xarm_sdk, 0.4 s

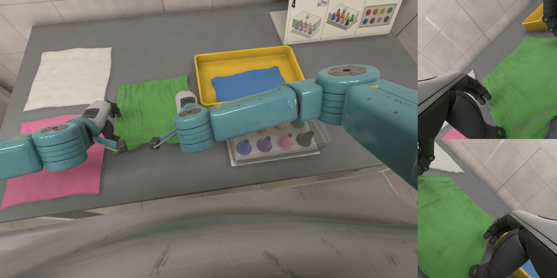R 421 8 41, 16 0 -99, 99 1 16, 55, tips 15 12 124, 21 81 125, 4 81 125. L 422 211 41, 16 0 -99, -99 0 -16, 56, tips 14 -11 124, 21 -81 125, 4 -82 125. Base. Head -9 66. Camera 119 -9 545, 40 -6 -91, -15 -99 0
right.set_servo_cartesian([421.0, 7.6, 41.2, 170.6, 0.3, 90.6])
right.set_gripper_position(484)
right.move_thumb(15.1, 11.7, 124.2)
right.move_index(21.0, 81.4, 125.3)
right.move_middle(3.8, 81.4, 125.2)
left.set_servo_cartesian([421.8, 211.0, 41.2, -171.0, -0.1, -89.8])
left.set_gripper_position(493)
left.move_thumb(14.5, -10.8, 124.2)
left.move_index(21.0, -81.4, 125.3)
left.move_middle(3.9, -81.7, 125.2)
base.move(0.0, 0.0, 0.0)
head.move(-8.6, 65.8)

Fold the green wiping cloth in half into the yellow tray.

right.set_servo_cartesian([450.4, 9.4, 40.2, 174.9, 0.0, 91.4])
right.set_gripper_position(485)
right.move_thumb(15.1, 11.4, 124.4)
right.move_middle(3.8, 81.6, 125.2)
left.set_servo_cartesian([448.1, 207.9, 40.0, -175.1, 0.0, -88.8])
left.set_gripper_position(490)
left.move_thumb(14.7, -11.1, 124.3)
left.move_middle(4.0, -81.5, 125.2)
base.move(0.0, -0.1, 0.0)
